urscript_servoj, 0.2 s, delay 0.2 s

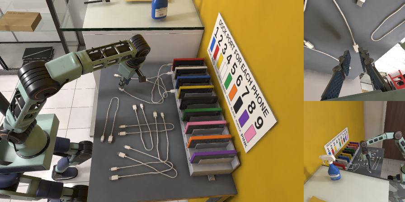R joints 16 31 50 79 -4 86 -106, 464 212 58, -25 23 -94, -68 -73 0, 25. Torso joints 156. Base. Camera 503 -477 802, 9 61 -79, 99 -10 4
servoj([0.2843, 0.5427, 0.8679, 1.3794, -0.0726, 1.4991, -1.8546])
rq_move(209)
set_torso([0.156])
set_base([0.000, 0.000, 0.0000])

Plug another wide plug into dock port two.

servoj([0.2871, 0.5453, 0.8746, 1.3840, -0.0787, 1.5018, -1.8844])
set_base([0.000, 0.000, -0.0002])
